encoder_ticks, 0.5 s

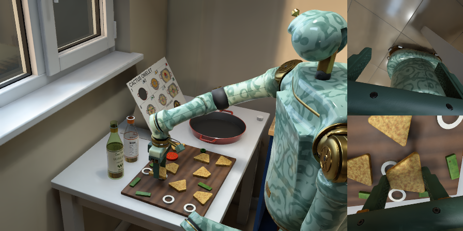R joints 58 36 -64 88 93 -108 98, 504 -216 829, 1 -1 -100, 31 95 0, 55. L joints 7 -2 -12 98 40 -122 53, 377 165 709, 0 0 -100, 0 -100 0, 110. Torso joints 337. Base. Camera 442 931 1662, 1 -89 -46, -100 -4 4
2707,2453,1315,3046,3106,820,3164,55,2130,2021,1916,3158,2500,662,2654,110,337,0,0,2048

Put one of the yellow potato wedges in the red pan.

2641,2696,1359,3233,3164,858,3118,52,2130,2021,1916,3159,2500,661,2655,110,337,0,0,2048
